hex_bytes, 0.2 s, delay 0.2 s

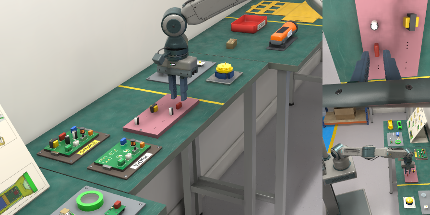R 6 645 1454, -1 100 1, -86 -1 51, 22. Camera 700, -3 42 91, 100 7 0

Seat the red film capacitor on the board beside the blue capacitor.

80780E883800800800CBB
